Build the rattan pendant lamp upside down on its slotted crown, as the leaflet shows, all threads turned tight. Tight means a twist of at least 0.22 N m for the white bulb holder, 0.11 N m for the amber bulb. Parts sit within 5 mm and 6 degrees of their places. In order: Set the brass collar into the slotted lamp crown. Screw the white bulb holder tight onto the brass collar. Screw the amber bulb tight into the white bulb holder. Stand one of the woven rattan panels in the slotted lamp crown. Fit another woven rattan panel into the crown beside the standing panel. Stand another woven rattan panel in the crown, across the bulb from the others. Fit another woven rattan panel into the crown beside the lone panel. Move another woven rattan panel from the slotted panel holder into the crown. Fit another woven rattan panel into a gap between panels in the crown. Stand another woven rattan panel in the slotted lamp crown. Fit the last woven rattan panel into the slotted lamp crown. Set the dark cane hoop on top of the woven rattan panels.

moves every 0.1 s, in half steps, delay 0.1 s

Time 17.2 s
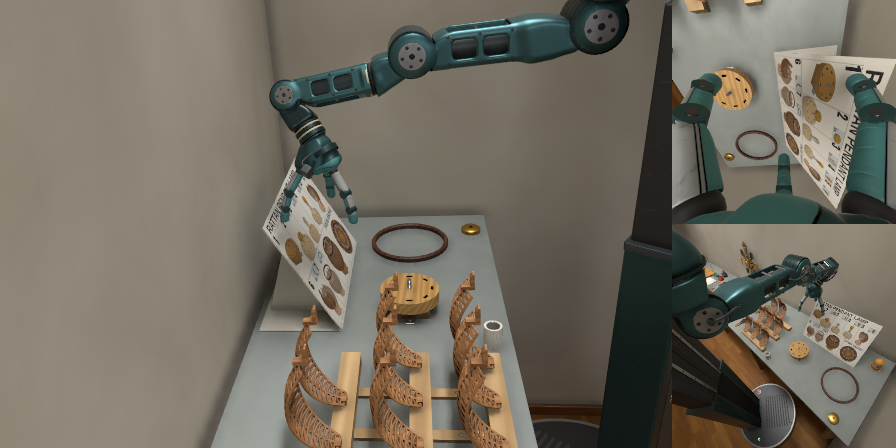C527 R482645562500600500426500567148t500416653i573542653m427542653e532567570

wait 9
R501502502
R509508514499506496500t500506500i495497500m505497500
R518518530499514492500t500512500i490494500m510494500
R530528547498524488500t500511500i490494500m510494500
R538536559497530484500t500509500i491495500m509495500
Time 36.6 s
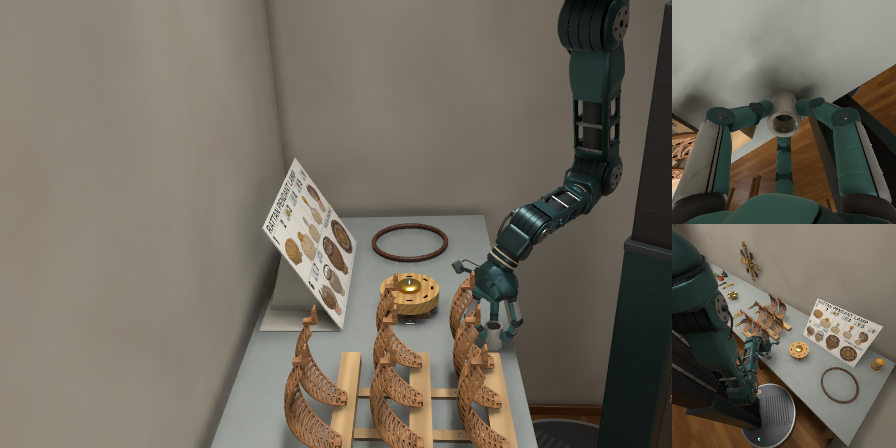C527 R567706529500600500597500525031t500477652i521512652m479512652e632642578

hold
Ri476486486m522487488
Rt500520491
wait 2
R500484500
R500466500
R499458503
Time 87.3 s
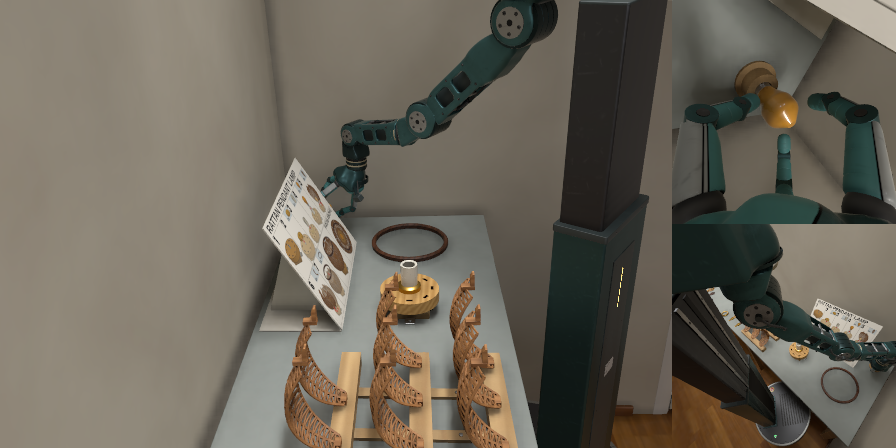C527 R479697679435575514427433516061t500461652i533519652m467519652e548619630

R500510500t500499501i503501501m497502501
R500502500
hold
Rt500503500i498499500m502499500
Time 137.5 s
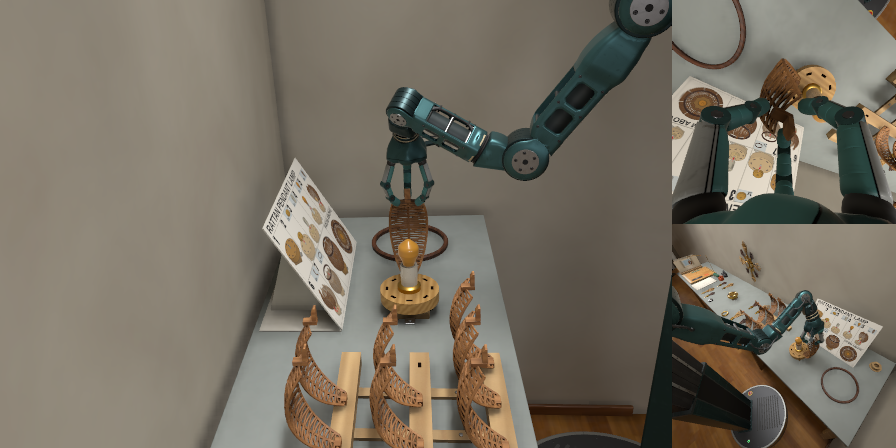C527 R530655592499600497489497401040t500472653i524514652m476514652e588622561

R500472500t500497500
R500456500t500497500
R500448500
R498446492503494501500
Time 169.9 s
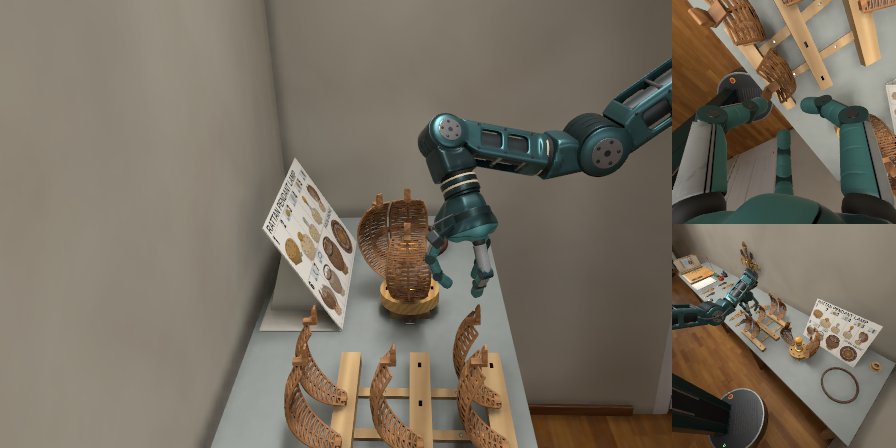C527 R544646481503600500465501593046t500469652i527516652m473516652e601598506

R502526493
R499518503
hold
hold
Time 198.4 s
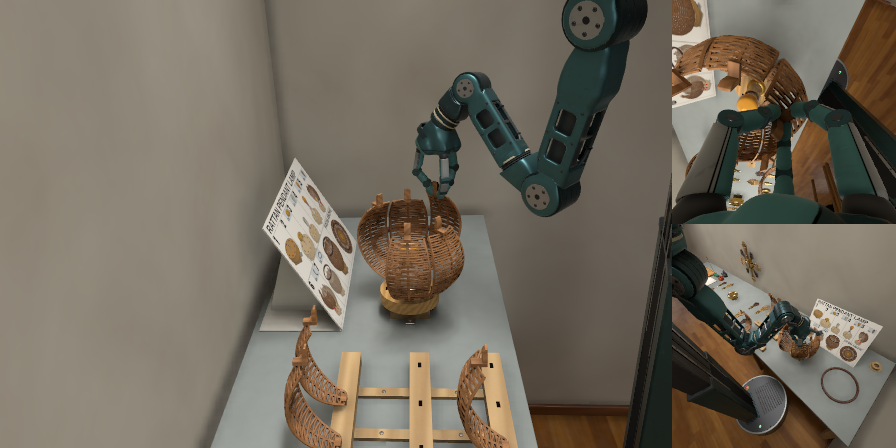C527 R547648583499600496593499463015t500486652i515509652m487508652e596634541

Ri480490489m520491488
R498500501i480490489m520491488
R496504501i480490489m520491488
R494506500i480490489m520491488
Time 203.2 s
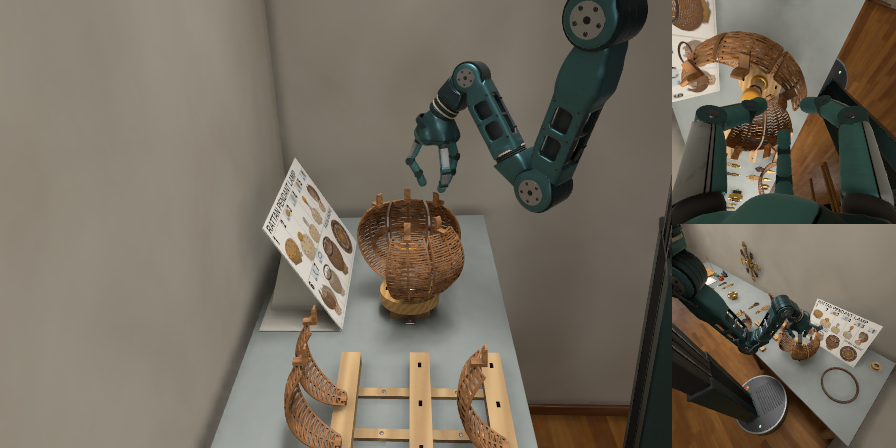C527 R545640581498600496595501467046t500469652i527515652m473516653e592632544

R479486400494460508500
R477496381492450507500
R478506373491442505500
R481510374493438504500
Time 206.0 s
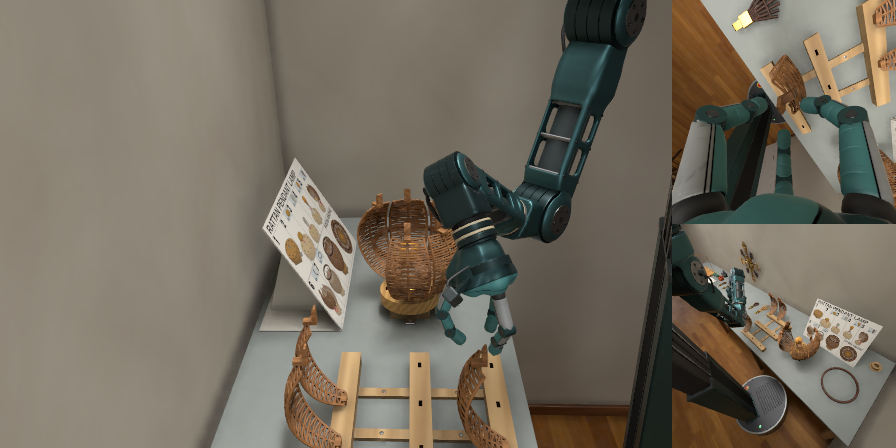C527 R543650450503600500460502591046t500469652i527515652m473516653e578626502

R496514499
R497526499
R498534501t500502500i498499500m503498500
R500538500i497498499m503498499
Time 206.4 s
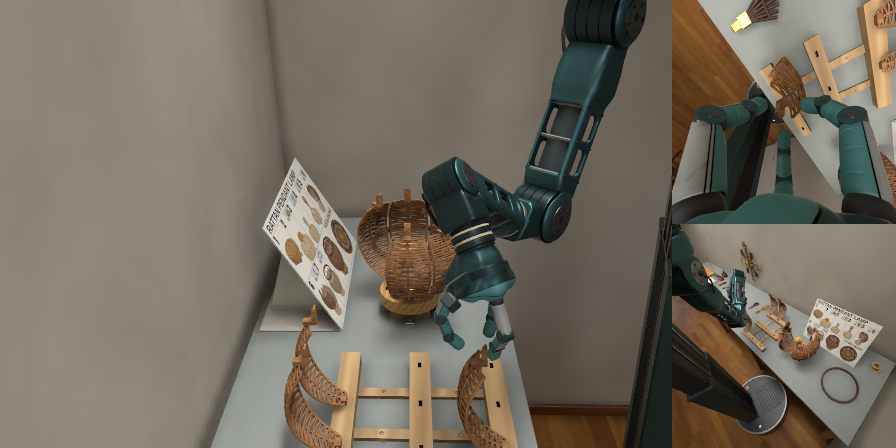C527 R543654449503600500460502591046t500469652i527515652m473516653e579627503

R500536500t500509498i488493496m512493496
R500528500t500503500i498499500m501499500
R500518500t500506498i493496497m508495497
R500510500t500498501i504502502m496502502
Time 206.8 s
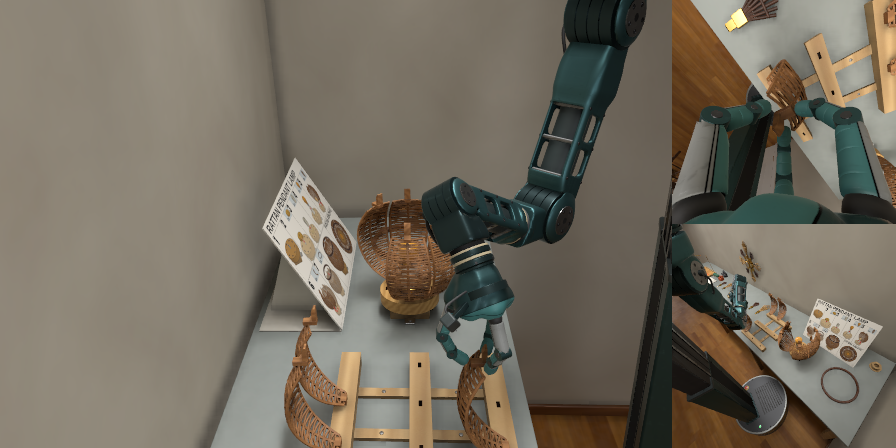C527 R543660449503600500460502591030t500475651i520511650m481511651e581628505

hold
Rm495503502
Rt500501501i499500501m501499501
Rt500504500i496498500m504498500
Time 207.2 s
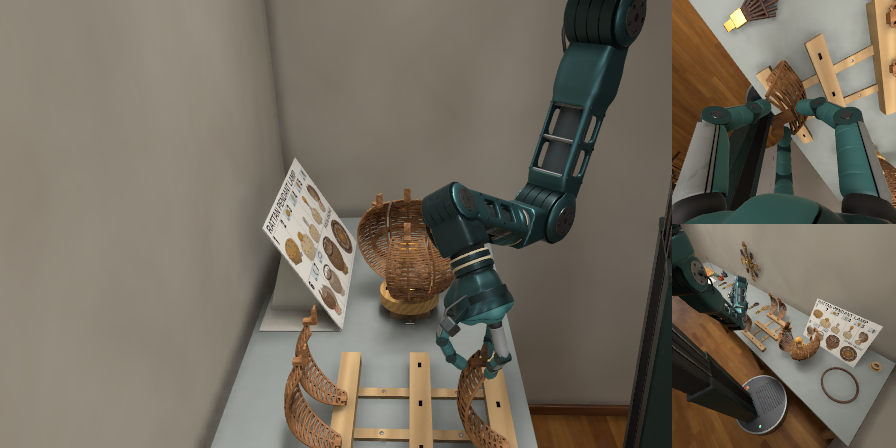C527 R543662449503600500460502591037t500473652i523513652m477513652e581628505

Rt500505500
Rt500505500i496498500m505497500
Rt500504500i496498500
Rt500505500i496498500m504498500
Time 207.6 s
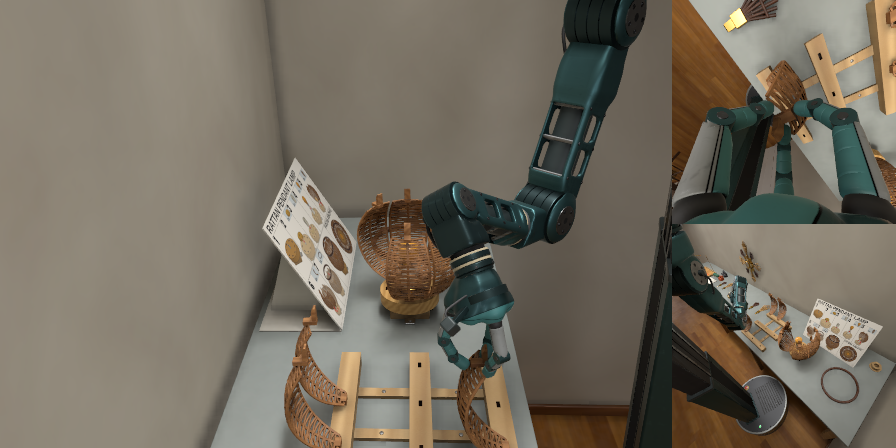C527 R543662449503600500460502591026t500479652i519511652m482510653e581628505

Rt500505500i496498500m505497500
Rt500505500i500500499m505497500
Rt500505500i500500499m505497500
Rt500505500m501500499
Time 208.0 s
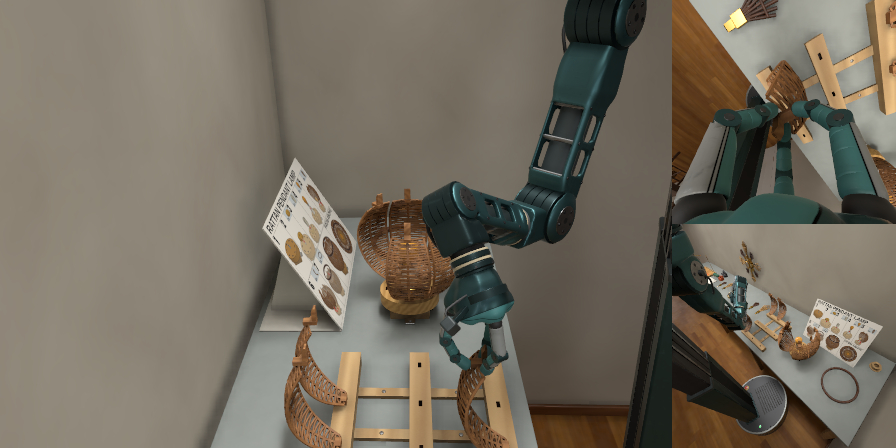C527 R543662449503600500460502591019t500484653i518510653m485509653e581628505

Rt500504498i493496497m507496496
Rt500511493i482490491m517490489
Rt500518488i474485484m526485482
Rt500515492i480489489m521488487
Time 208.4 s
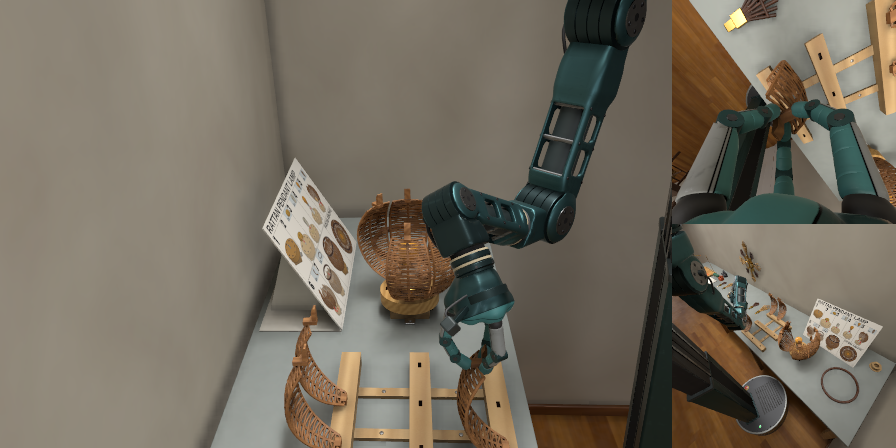C527 R543662449503600500460502591015t500486651i516509652m487508652e581628505

Rt500513493m520489488
Rt500514493m521488487
Rt500513494i482490490m520489489
hold
Rt500513493m520489488
R500498500
R501482502
R500462500
R500448500m520489488
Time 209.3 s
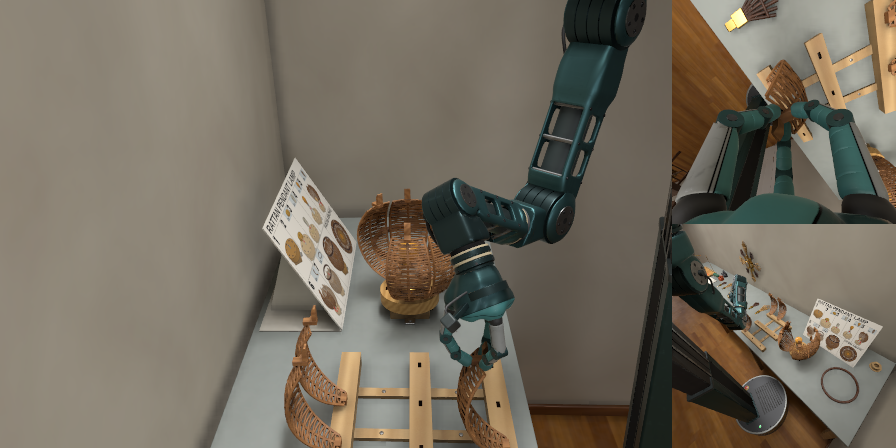C527 R543658449503600500460502592015t500486652i516509652m487508652e580628504

R501444502499498503500i481490490m520489488
R506444513495496512500t500515492i479489488m522488486
R513452527491490524500t500513493i481490490m520489488
R523474547486478540500t500514493i480489489m521489487
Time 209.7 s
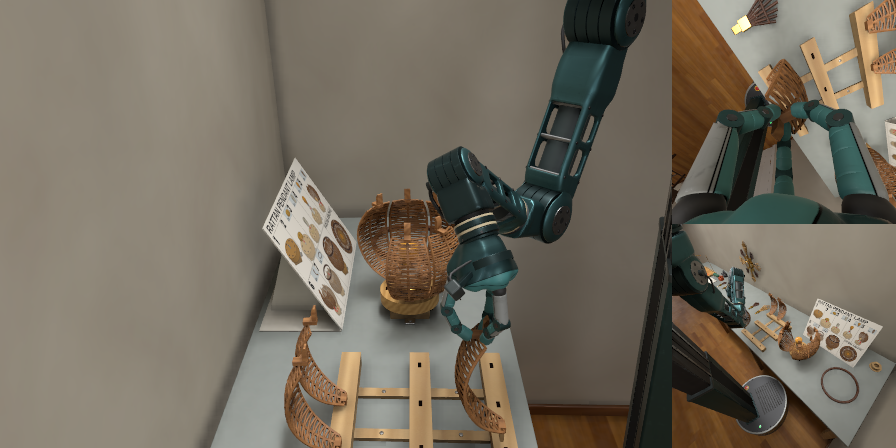C527 R543647452494600496456502590015t500486652i516509652m487508652e580628504

R531494564485466553500t500516491i478488487m524487485
R538512574494450561500t500518489i475487484m526486482
R538524578505440563500t500519489i474486483m527485481
R535530577518436562500t500516491i477488486m524487484
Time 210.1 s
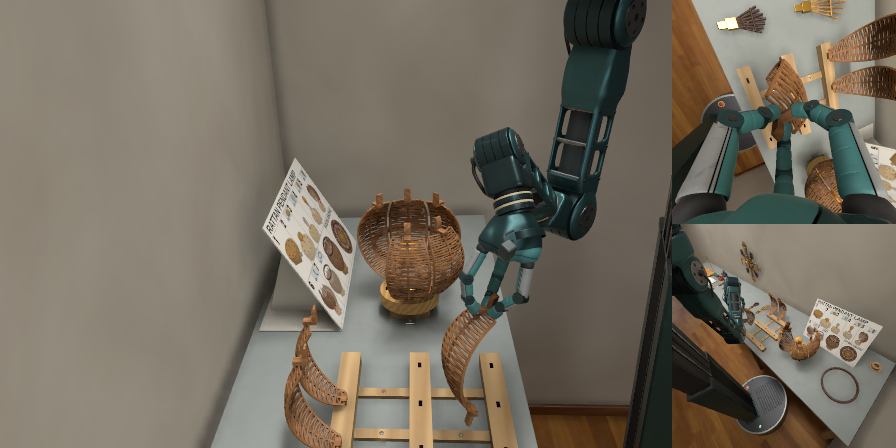C527 R549647464462591483435487575014t500487651i516509652m487508652e595634517

R529532572525434557500t500512493i482490490m520490488
R524534568533432552500t500513493i480490489m521489487
R520532569540430548500i482490490m520489488
R518530570549428543500t500514493i480490489m521489487
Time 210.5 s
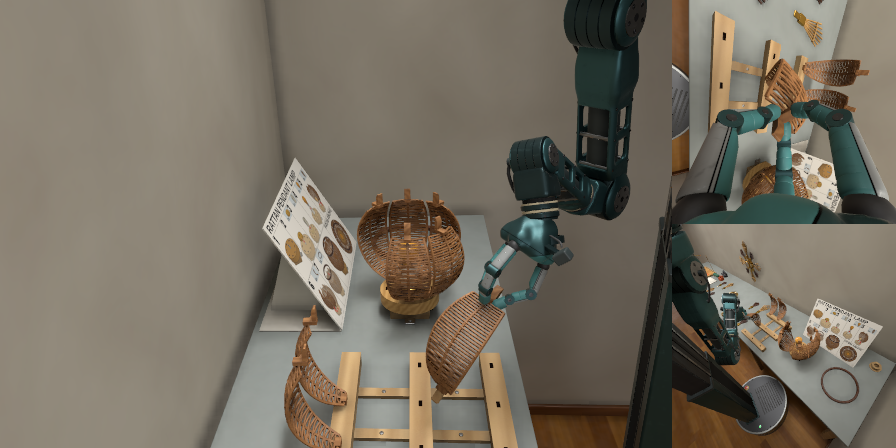C527 R554654482437573472422442524015t500486651i516509652m487508652e622633538

R518528570555426539500t500516491i478488486m524487484
R513524567561426533500t500518490i475487484m526486482
R509520568565426527500t500519489i474486483m527485481
R507514567568428522500i474486483m527485481
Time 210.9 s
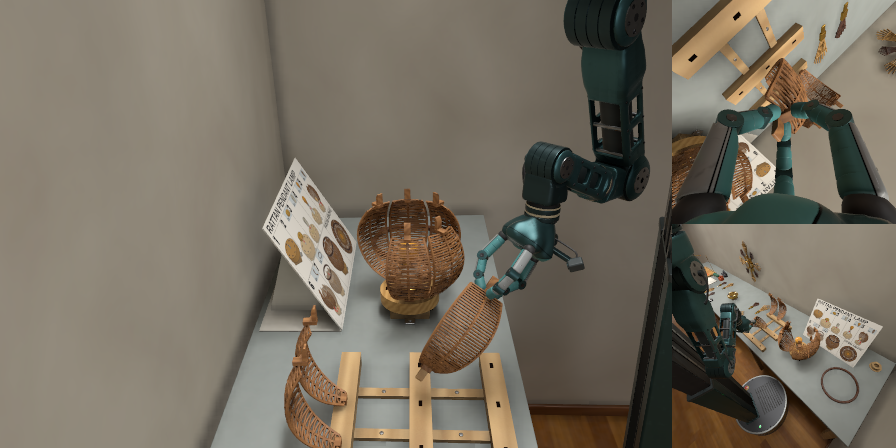C527 R557659497436569467445428457014t500487651i515509652m487508652e633629547

R504510566570428515500i475487483m527485481
R502504565572430509500i475487483m527486481
R500498565574432502500i475487483m527486481
R499494563571438492500i475487484m527486481
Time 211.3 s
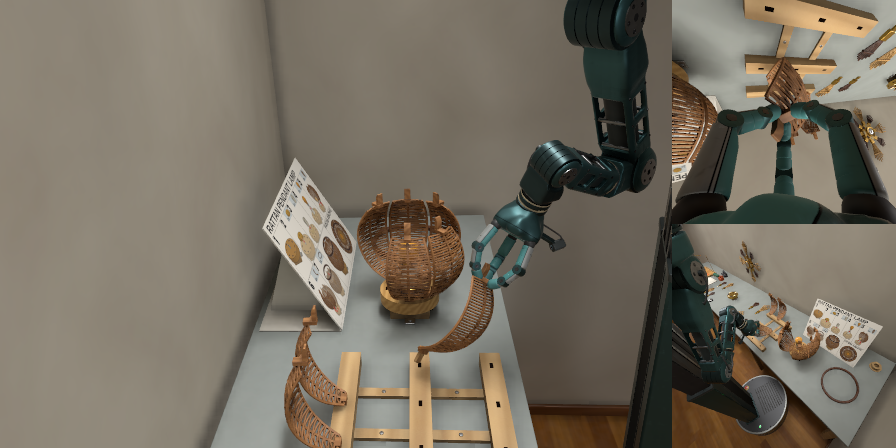C527 R558661511447580474486462409014t500487651i515509651m487508652e636628549

R499490561566444483500
R497486562559454475500
R497482562553462468500
R497480568542472461500i475487484
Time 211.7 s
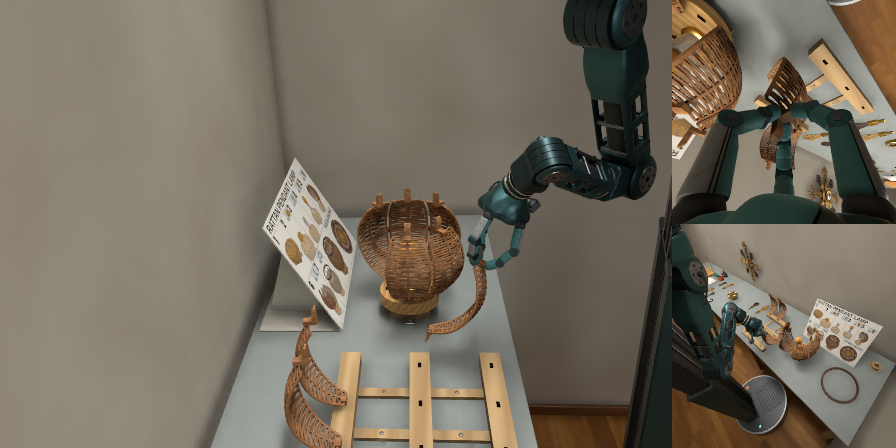C527 R559658526467594497519504402014t500487651i515509651m487508652e632630542

R499478576530482457500i475487484
R499474589518490457500i475487484
R499474597508494458500i475487484
R497472597499494469500i475487484m527485481
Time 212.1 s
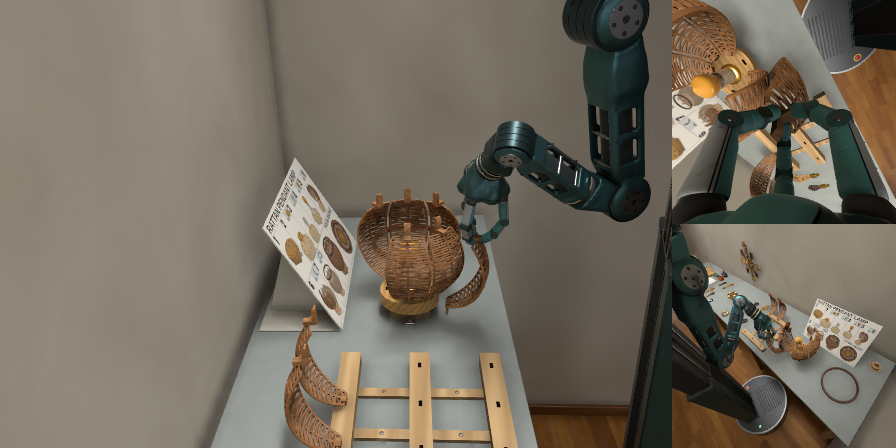C527 R559654542494599510530511405014t500487651i515509651m487508652e625634531

R493474590494492481500i475487484m527485481
R489476577492492494500i475487484m527485481
R485478564491492505500i475487484m527485481
R482482548493492511500t500516491i478489487m524487484
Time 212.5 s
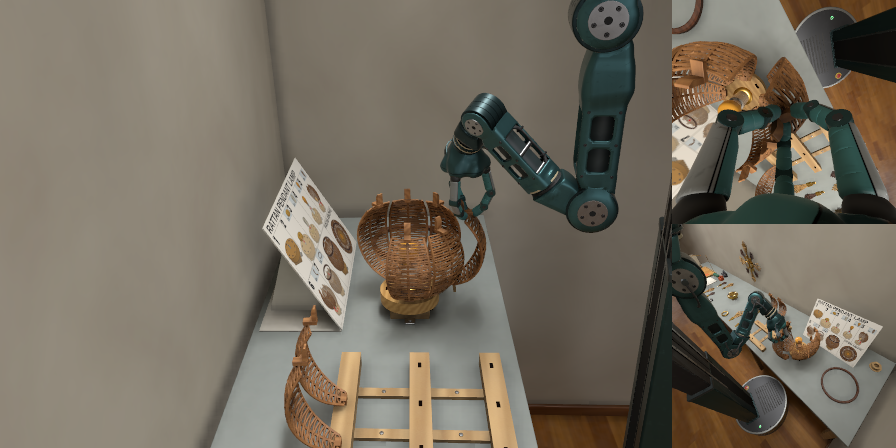C527 R558649559505600504535502407014t500487651i515509651m487508652e610635526

R479490534494492514500t500513494i482492491m520489488
R478498517497494511500i482492491m520489488
R481504506i482492490
R488506502t500513493i482492490m520489488
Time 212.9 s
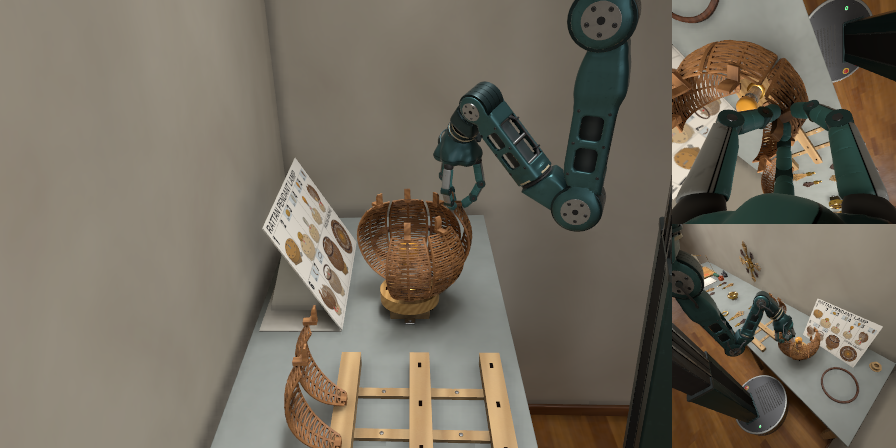C527 R553647566497600501540502408015t500486652i515509652m487508652e605635528

Ri482492490m520489488
Ri482492490m520489488
Ri482492490
R500498500499500503500i482492490
R500498500497500503500i482492490
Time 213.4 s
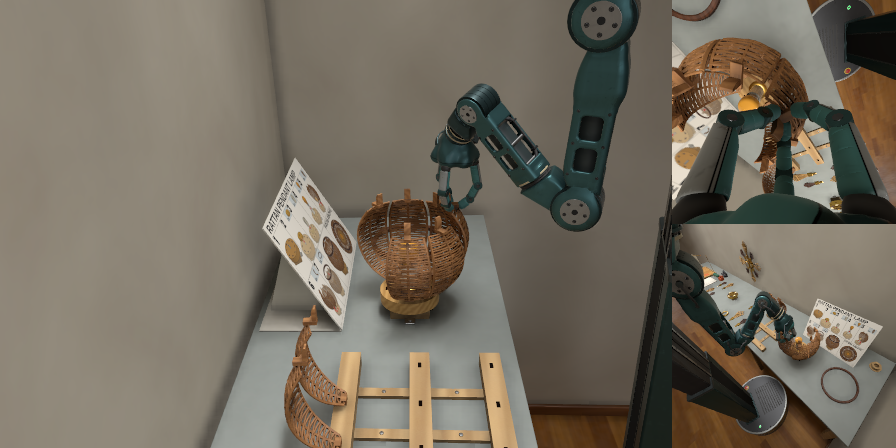C527 R552648566497600501540502408015t500486652i515509652m487508652e605635528

R502498499495502504500i482492490
Ri482492490
R500498500498500501500i482492490
Ri482492490
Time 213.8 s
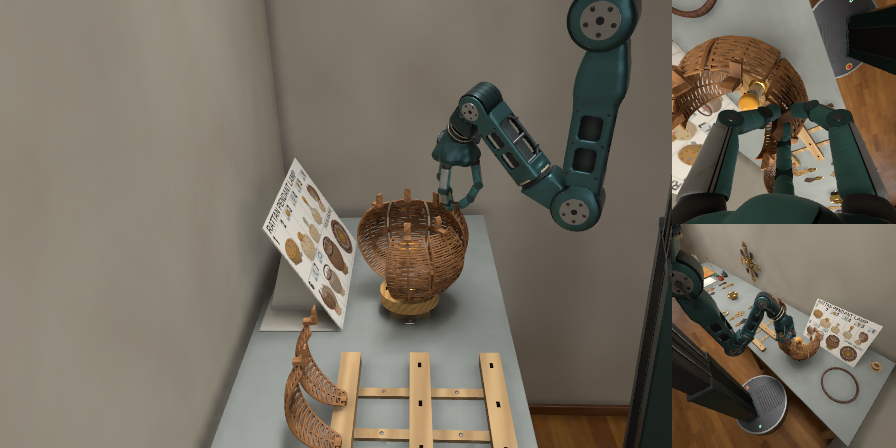C527 R552648566495600498539500408015t500486652i515509652m487508652e605635528

R500500500i482492490
Ri482492490
R500504500i482492490
R500508500i482492490
R500508500i482492490
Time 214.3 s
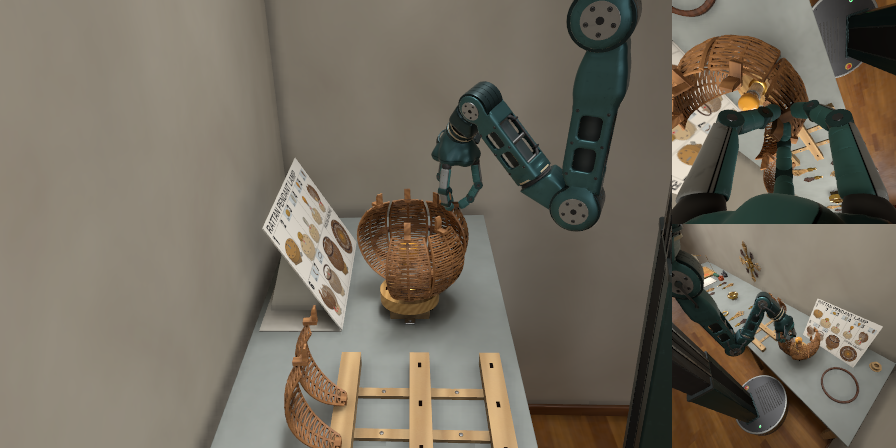C527 R552648566495600498539500408015t500486652i515509652m487508652e605635528

R500506500i482492490
R500504500i482492490
Ri482492490
R500502500i482492490
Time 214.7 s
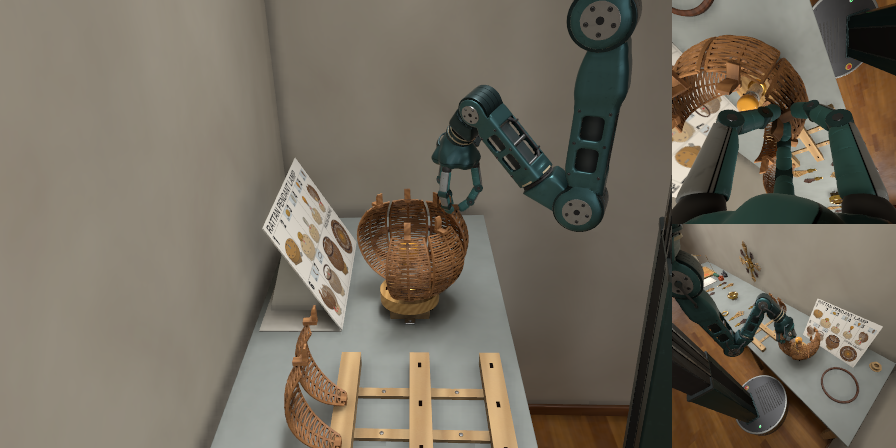C527 R552649566495600498539500408015t500486652i515509652m487508652e606635528

Ri482492490
Ri482492491
R501502502i482492491
R501504502i482492491
